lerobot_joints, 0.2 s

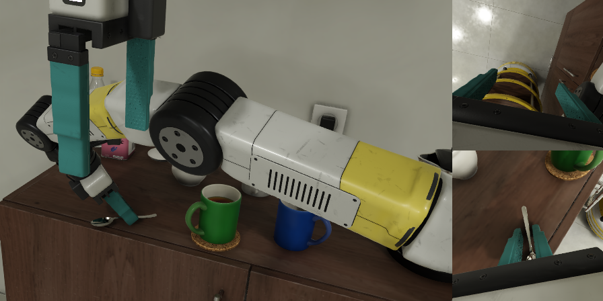R joints 5 75 -33 40 -7 83 120, 675 -444 837, -41 -41 -82, -71 71 0, 20. L joints -33 17 -2 87 -7 81 33, 510 -57 1185, 0 0 -100, 0 -100 0, 110. Camera 309 318 1363, 21 -89 -40, -96 -27 11
{"right_j1.pos": 4.8, "right_j2.pos": 75.1, "right_j3.pos": -33.3, "right_j4.pos": 40.0, "right_j5.pos": -7.4, "right_j6.pos": 83.0, "right_j7.pos": 120.0, "right_grip.pos": 19, "left_j1.pos": -33.2, "left_j2.pos": 17.4, "left_j3.pos": -1.7, "left_j4.pos": 86.7, "left_j5.pos": -7.5, "left_j6.pos": 80.7, "left_j7.pos": 33.1, "left_grip.pos": 100}

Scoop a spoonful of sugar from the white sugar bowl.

{"right_j1.pos": 4.7, "right_j2.pos": 75.0, "right_j3.pos": -33.3, "right_j4.pos": 40.3, "right_j5.pos": -7.4, "right_j6.pos": 82.8, "right_j7.pos": 120.1, "right_grip.pos": 19, "left_j1.pos": -33.2, "left_j2.pos": 17.4, "left_j3.pos": -1.7, "left_j4.pos": 86.7, "left_j5.pos": -7.5, "left_j6.pos": 80.7, "left_j7.pos": 33.1, "left_grip.pos": 100}
